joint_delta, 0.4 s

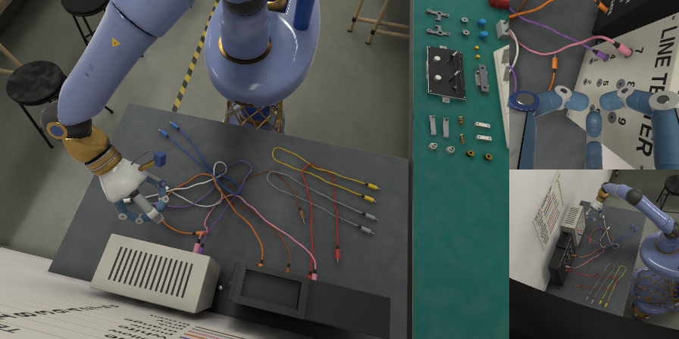R joints -1 45 -36 91 -106 -70 117, 620 -59 192, 35 55 -76, 94 -16 32, 15, tips 0 -15 133, 13 8 133, -13 8 132. Torso joints 574. Base. Camera 727 165 809, -39 -7 -92, -22 98 2

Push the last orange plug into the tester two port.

R484553512377373405437499t500500500i500500500m500500500 B500500500
